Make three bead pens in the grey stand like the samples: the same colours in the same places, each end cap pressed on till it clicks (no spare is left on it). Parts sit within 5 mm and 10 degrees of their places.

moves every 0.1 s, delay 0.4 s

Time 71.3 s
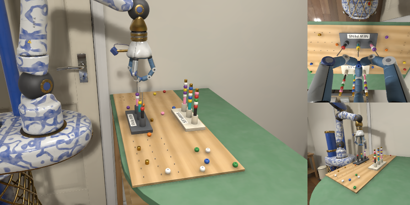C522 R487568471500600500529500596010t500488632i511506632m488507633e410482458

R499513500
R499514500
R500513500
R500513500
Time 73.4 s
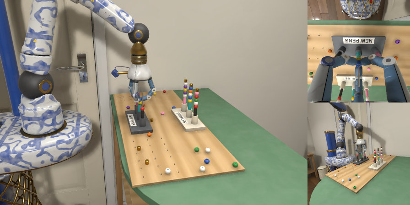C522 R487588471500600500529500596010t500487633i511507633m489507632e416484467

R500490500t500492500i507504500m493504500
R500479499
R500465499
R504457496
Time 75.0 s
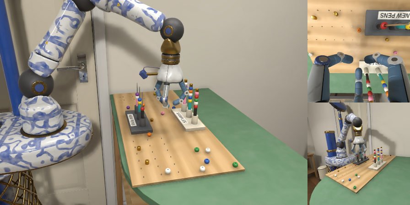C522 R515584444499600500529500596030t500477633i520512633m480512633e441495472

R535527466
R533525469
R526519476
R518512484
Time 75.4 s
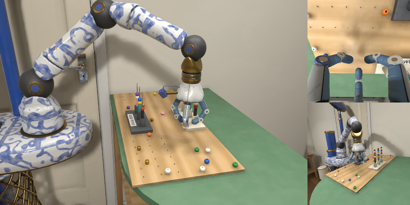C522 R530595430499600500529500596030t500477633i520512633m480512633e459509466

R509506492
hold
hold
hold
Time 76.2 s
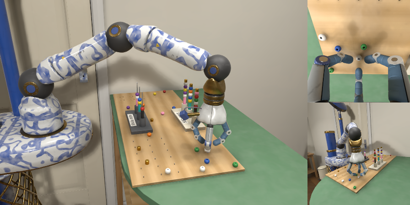C522 R544605417500600500529500596030t500477633i520512633m480512633e473526453

Rt500503500i495497500m505498500
Rt500504500i495497500m505497500
Rt500504500i496497500m505497500
Rt500504500i495497500m505497500
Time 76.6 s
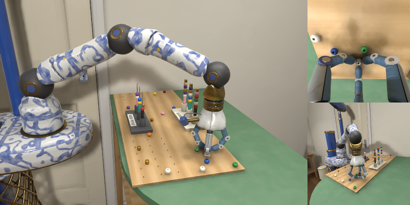C522 R544611418500600500529500596018t500483633i515509633m485509633e474528453

R499495500t500501499i497498498m502499498
R496489502t500502497i495497496m505497496
R488481508i495497495e491484513
R480476515i496498496m504497496e484474520
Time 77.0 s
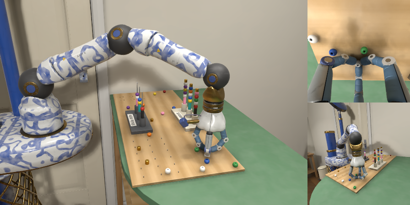C522 R544611418500600500529500596010t500486634i511506634m489507634e474528453

R472472521m504498497
R467469523
R464469525
R463470526
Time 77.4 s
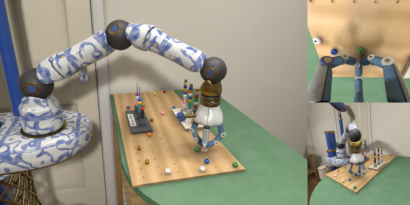C522 R541606420500600500529500596009t500485632i510506632m489506633e472524455

R463470526
R463470526
R463471526
R463472526e457475506
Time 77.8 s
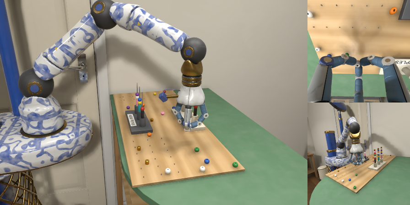C522 R525592431501600500529499596009t500485632i510506632m489506632e455505466

R463472526
R463473527i497498498
R464475526
R466478524
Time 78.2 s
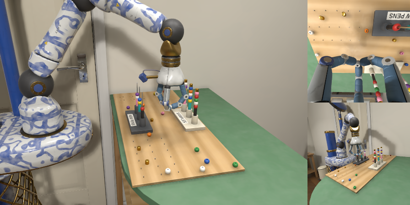C522 R510580442501600500529500596009t500485632i510506632m489506632e437493469

R474486518
R483493512m503497497
R492498506
hold
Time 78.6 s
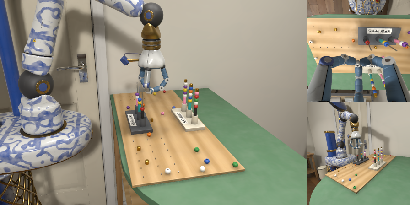C522 R495570453501600500529500596010t500485632i510506632m489506632e417484463

hold
R500499500
R500500500
R500506501
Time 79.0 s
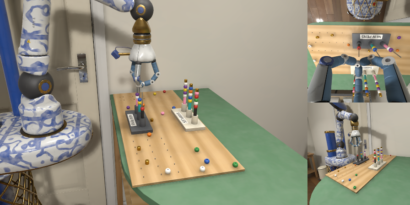C522 R490568456500600500529500596010t500485632i510506632m489506632e412483459

R499513502
R499515502
R499513501
R500513501
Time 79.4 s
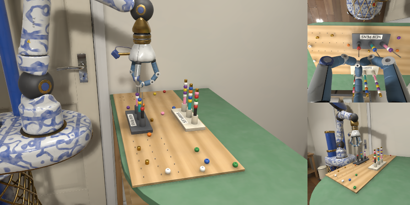C522 R490568456500600500529500596010t500485632i510506632m489506632e412483459

R500516500
R501523500t500503498i497497498m503498498
R500528500
R500525500
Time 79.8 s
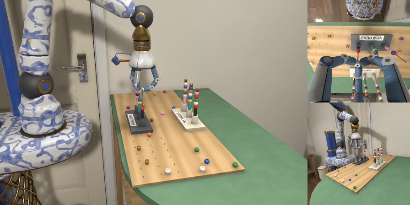C522 R490574457500600500529500596010t500485632i510506632m489506632e414483461

R500518500
R500509500
R500503500
hold
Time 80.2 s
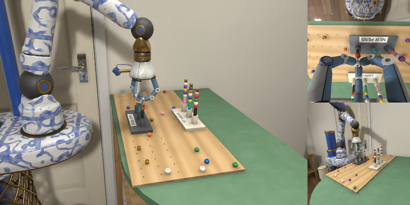C522 R490584457500600500529500596010t500485632i510505632m489506632e417484465

hold
R500500500t500502499i498499499m501499499
Rt500499500i499500500m501500500
Ri501500500m499500500
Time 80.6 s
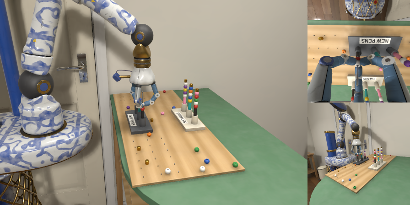C522 R490588457500600500529500596010t500485632i510505632m489506632e420485466

R500500500t500498500i502501500m499501500
Rt500498500i502501500m498501500
R500499500t500497500i503502500m497502500
R500491500t500493500i508505500m493504500
R500480500t500495500
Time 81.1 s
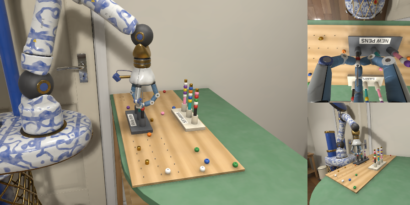C522 R490588457500600500529500596012t500484632i511506633m488507632e420485466

R500466500m495503500
R500458503
R502463518
R505474535
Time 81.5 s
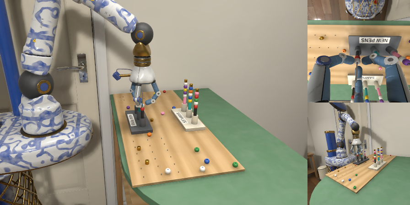C522 R490584457500600500529500596025t500478632i518510632m483510632e418484465

R507490547e504503518
R507503551e508506526
R507511552e510508529
R507514552e510509529
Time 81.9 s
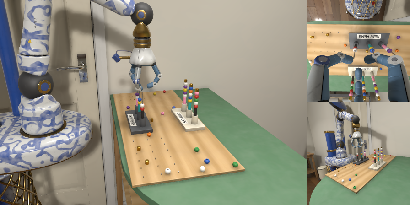C522 R491569464500600500529500596029t500477632i520511633m481511632e413483461

R507516551e511510530
R506518550e511512530
R506519550e511514530
R507520550501500499500e511516530
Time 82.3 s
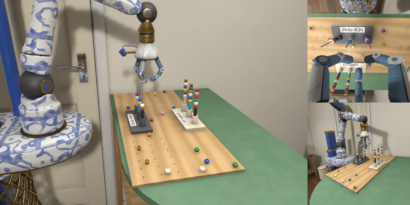C522 R494572485500600499529501596029t500477632i520511633m480511632e417486473

R507521549e511517530
R507522548
R506523548
R506524547
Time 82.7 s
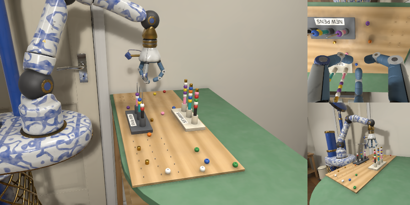C522 R496580507500600499529501596029t500477632i520511633m480511632e422492486

R507524547
R507525547
R507526544e511530526
R506525540
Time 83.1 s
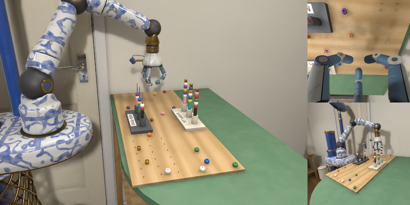C522 R498590527500600499529501596029t500477632i520511633m480511632e427501499

R505520529
R503515517
R502507508
hold
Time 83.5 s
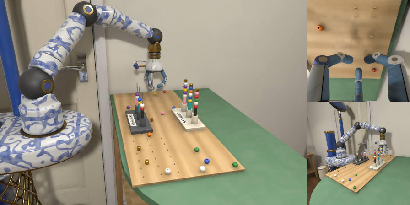C522 R501600543499600499530501596029t500477632i520511633m480511632e431511507

hold
hold
R500500500
hold
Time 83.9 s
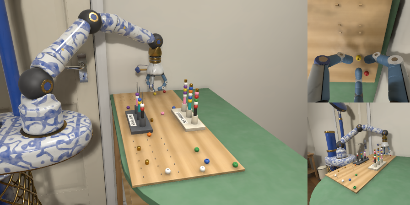C522 R502605550500600500530500596029t500477632i520511633m480511632e434518512

R500505499t500506500i496498500m504498500
R500513499
R500517499i496498500
R500514500t500503500i496498500m504498500
R500508500t500503500i496498500m504498500
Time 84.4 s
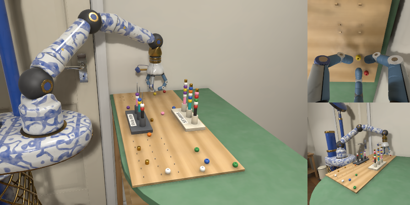C522 R502605550500600500530500596029t500477632i520511633m480511632e434518512

Rt500503500i496497500m504498500
Rt500504500i496497500m504497500
R500500499t500504500i496497500m504497500
R500497498t500499500i499500500m502499500
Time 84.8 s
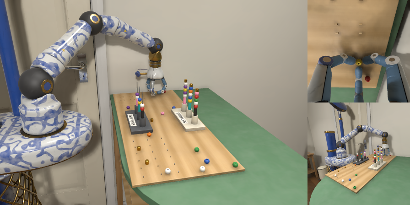C522 R502611550500600500530500595018t500483632i515509633m485509632e435520513

R499492497t500501499i497498498m502499498
R497485491t500502497i495497496m504498496
R494479481
R491473470t500504498
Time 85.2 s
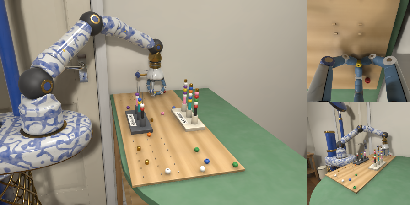C522 R502611550500600500530500596011t500487633i512507633m488507633e435520513

R489470462m504498498e483469480
R488470458
R488470457
R488470456
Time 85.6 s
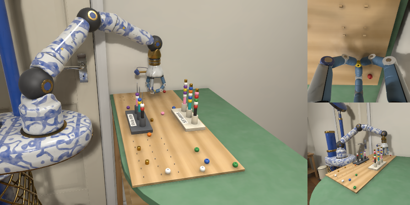C522 R500606546500600500530500596010t500486632i511506632m489507632e433515510

R487471456
R487471457
R487472456
R487472455
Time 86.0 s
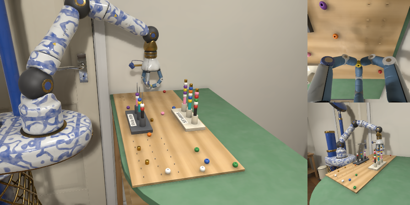C522 R495592527501600501530499596010t500487632i511507632m489507632e424498496

R487473455
R488474455
R488476457
R489481463
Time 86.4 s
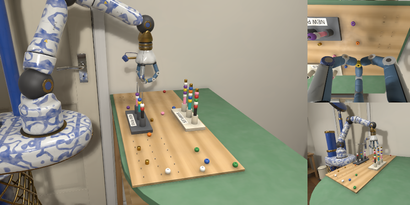C522 R490580509501600501529499596010t500487632i511507632m489507632e417488481

R492489473
R496496484m503497498
R499499493
hold
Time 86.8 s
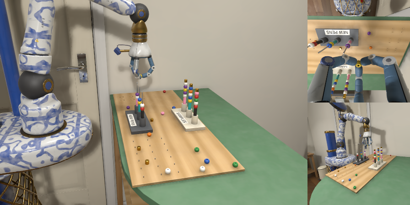C522 R485570491501600501529499596010t500487632i511507632m489507632e410483464

hold
hold
R500508501
R500515501
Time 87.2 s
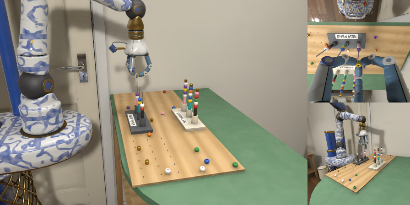C522 R483568485500600500529499596010t500487632i511507632m489506632e409482460

R500517501
R500515500
R500518500
R500522500e505503515
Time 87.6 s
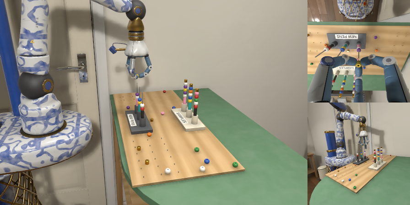C522 R483570485500600500529500596010t500487632i511507632m489506632e409482461

R500524500e505504516
R500520500i497497498
R500512499
hold
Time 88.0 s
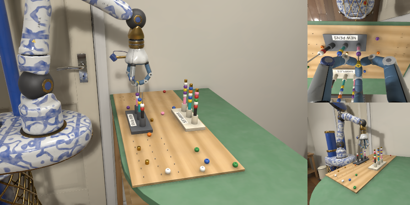C522 R483579485500600500529500596010t500487632i511507632m489506632e411483466

hold
hold
R500500500t500502499i498498499m502498499
Rt500500499i499500500m501500500
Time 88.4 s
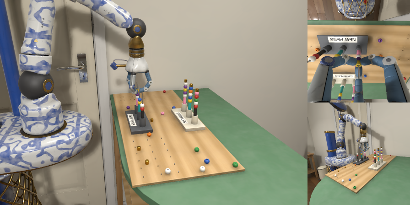C522 R483585485500600500529500596010t500487632i512506632m489506632e413484470

Rt500499500i501500500m499500500
R500500500t500498500i502501500m498501500
Rt500498500
R500499500t500497500i503502500m497502500
R500490500t500493500i506504500m493504500
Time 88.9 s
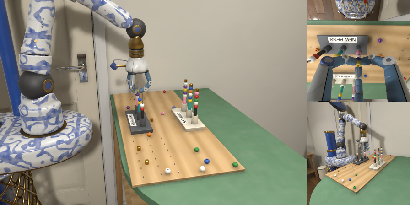C522 R483585485500600500529500596011t500486632i512506633m489507632e413484470

R500479500i506504500
R500466497500499500500t500495500
R502457492500498500500
R507463476500497501500
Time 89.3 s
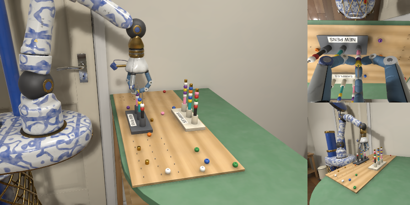C522 R483585485500600500529500596015t500484632i514508633m487508632e413484470

R512476461500496501500
R514492451500495501500
R514503448499495500500
R515511448499495500500
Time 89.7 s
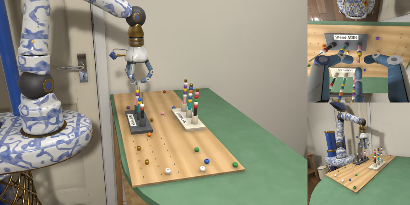C522 R484570483501600500527499596029t500477632i520511633m481511632e409482460

R515515449499495500500
R514517450500495500500e525507516
R514519450500495500500
R514521451499495499500
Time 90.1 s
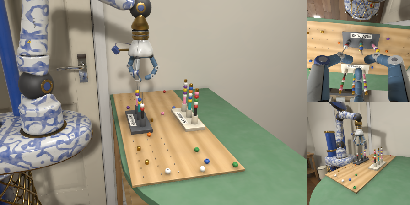C522 R490567463500600501521500598029t500477632i520511633m480511632e413483461

R514522451499495499500
R513522452499495499500
R514524452499495500500
R514525453499495500500e539519489
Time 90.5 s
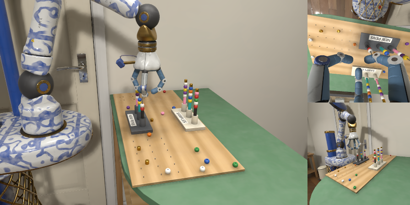C522 R495574444499600501514499599029t500477632i520511633m480511632e422486466

R514525453500495499500e537521485
R514526454500495499500
R513527454499495499500
R513528457499496499500
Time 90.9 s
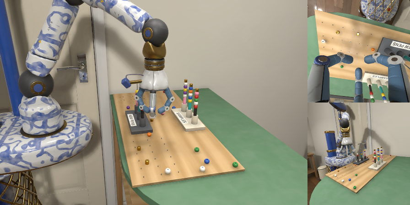C522 R502585421499600500506500600029t500477632i520511633m480511632e441494463

R512527461499496499500
R509522471499496499500
R506516483
R503508493
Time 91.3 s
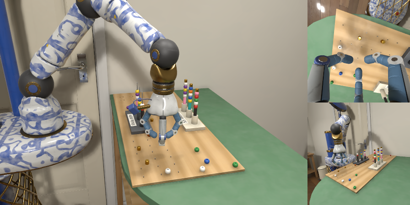C522 R507595404499600501500499600029t500477632i520511633m480511632e452501455

R501502498500500500500
hold
hold
hold
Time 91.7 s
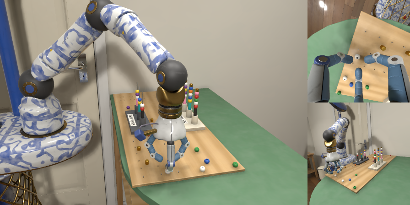C522 R511604391500600500495500600029t500477632i520511633m480511632e460509446

R500500500
R500505500t500506500i496497500m504498500e503503503
R500513500
R501516501i495497500m504498500
R500513500t500504500i495498500m504498500
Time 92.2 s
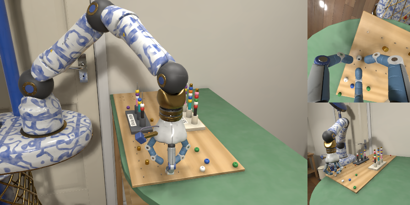C522 R511605391500600500495500600029t500477632i520511633m480511632e461510446

R500508500t500503500i495498500m504497500
Rt500503500i495498500m504497500
Rt500504500i495497500m504497500
Rt500504500i495497500m504498500
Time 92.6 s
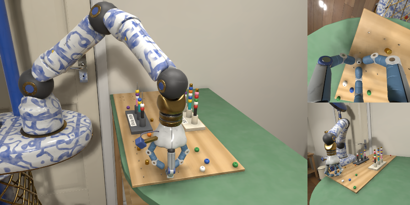C522 R511610391500600500495500600019t500483632i516509633m484509632e463512446

R500497500t500500499i498499498m502499498
R500491500t500502497i496497496m504498496
R498481506500501500500i495497495m505498496
R496471515500503500500i496497497m504498497
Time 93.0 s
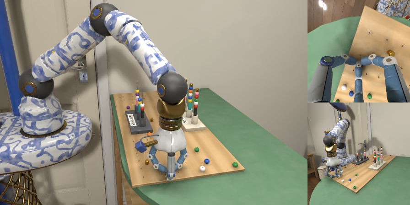C522 R511611391500600500495500600012t500486633i512507633m487507633e463512446

R492465525500505500500t500502499
R489464534500506500500e475476527
R487466541500506500500
R487469545500506500500
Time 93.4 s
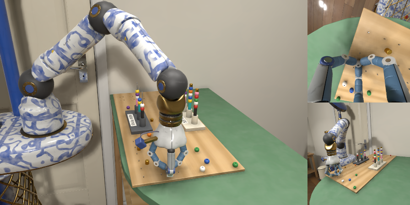C522 R511607392500600500496500600010t500486632i511506632m488506632e461510447

R486472546500506501500
R486473547501506501500
R486475549501505501500e463482517
R485477549500505501500e463484513
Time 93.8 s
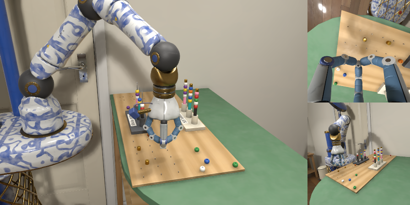C522 R506591407501600500505500600010t500486632i511506632m488506632e447497459

R485479550500506501500e462485507
R485480550501506500500e463487500
R485482551501506500500
R485483552500506501500
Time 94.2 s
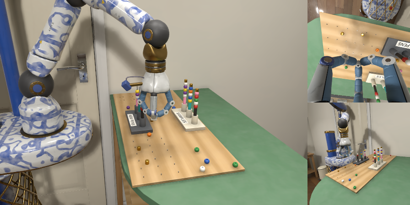C522 R500580427501600500513500599010t500486632i511506632m488506632e431489466

R485486551500506501500
R485489549501506501500
R487492542501505501500
R491496532501503500500
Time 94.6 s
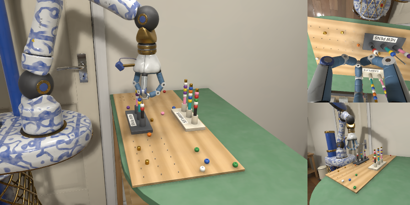C522 R493572448501600500521500598010t500486632i511506632m488506632e416484464

R495499519501502500500
R498499507
hold
R500500500
